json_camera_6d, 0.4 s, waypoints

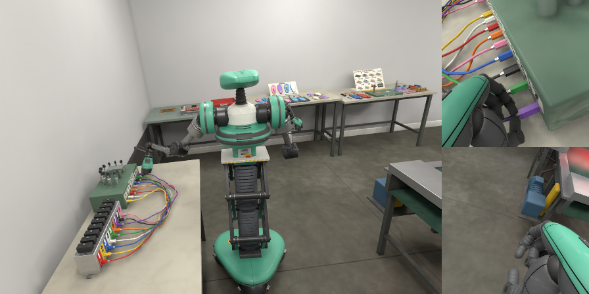R 557 -127 1980, -1 74 68, 100 6 -6, 7, tips 18 31 106, 18 63 108, 6 43 74, -10 40 66, -22 39 60. L -571 208 1935, -26 85 46, -9 -49 86, 0, tips 17 -39 106, 19 -55 108, 7 -45 63, -10 -43 56, -22 -42 51. Base. Camera 1766, -9 -91 -40
{"right": {"position": [0.557, -0.127, 1.980], "rotation": [0.084, -0.675, 0.733, 0.996, 0.061, -0.058], "gripper": 0.007, "thumb": [0.018, 0.031, 0.106], "index": [0.018, 0.063, 0.108], "middle": [0.006, 0.043, 0.074], "ring": [-0.010, 0.040, 0.066], "little": [-0.022, 0.039, 0.060]}, "left": {"position": [-0.571, 0.208, 1.935], "rotation": [-0.963, -0.180, -0.202, -0.089, -0.494, 0.865], "gripper": 0.000, "thumb": [0.017, -0.039, 0.106], "index": [0.019, -0.055, 0.108], "middle": [0.007, -0.045, 0.063], "ring": [-0.010, -0.043, 0.056], "little": [-0.022, -0.042, 0.051]}, "base": [0.000, 0.000, 0.000]}

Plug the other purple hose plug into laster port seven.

{"right": {"position": [0.557, -0.127, 1.980], "rotation": [0.084, -0.674, 0.734, 0.996, 0.062, -0.058], "gripper": 0.007, "thumb": [0.018, 0.031, 0.107], "index": [0.018, 0.063, 0.108], "middle": [0.006, 0.043, 0.074], "ring": [-0.010, 0.040, 0.065], "little": [-0.021, 0.039, 0.060]}, "left": {"position": [-0.570, 0.209, 1.936], "rotation": [-0.963, -0.181, -0.201, -0.088, -0.494, 0.865], "gripper": 0.010, "thumb": [0.018, -0.029, 0.108], "index": [0.018, -0.065, 0.107], "middle": [0.007, -0.044, 0.074], "ring": [-0.010, -0.041, 0.063], "little": [-0.020, -0.039, 0.059]}, "base": [0.000, 0.000, 0.000]}
